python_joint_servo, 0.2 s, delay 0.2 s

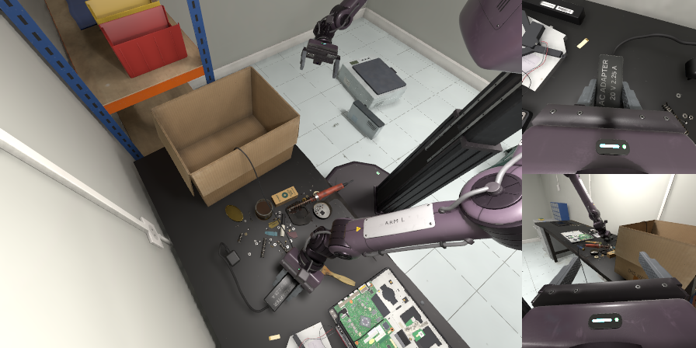R joints 52 53 -103 79 11 62 -137, 444 -112 978, 0 100 -7, 99 1 14, 110. L joints 43 57 -106 59 -8 -36 -32, 447 598 770, 39 58 -72, 83 -56 0, 45. Torso joints 871. Camera 509 639 1530, 9 -47 -88, -98 -19 0
right.servo_j([0.903, 0.926, -1.794, 1.370, 0.188, 1.075, -2.393])
right.gripper.move(0.110)
left.servo_j([0.757, 0.988, -1.848, 1.031, -0.133, -0.633, -0.562])
left.gripper.move(0.045)
torso.move(0.871)

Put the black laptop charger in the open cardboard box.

right.servo_j([0.905, 0.928, -1.794, 1.374, 0.188, 1.075, -2.393])
left.servo_j([0.797, 1.040, -1.869, 1.119, -0.135, -0.682, -0.566])
left.gripper.move(0.035)
